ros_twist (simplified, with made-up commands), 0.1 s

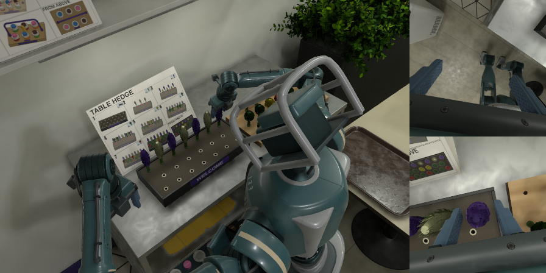R 480 -370 982, 32 -11 -94, -30 -95 1, 52. L 361 297 1183, 1 0 -100, 0 -100 0, 110. Base. Camera -81 519 1897, 41 -57 -71, -84 -53 -6

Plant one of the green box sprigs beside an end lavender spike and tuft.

right_twist: {linear: {x: 0.003, y: -0.008, z: 0.080}, angular: {x: 0.00, y: 0.00, z: 0.00}}
right_gripper: {position: 0.052}
left_twist: {linear: {x: 0.000, y: 0.000, z: 0.000}, angular: {x: 0.00, y: 0.00, z: 0.00}}
left_gripper: {position: 0.110}
cmd_vel: {linear: {x: 0.000, y: 0.000}, angular: {z: 0.00}}
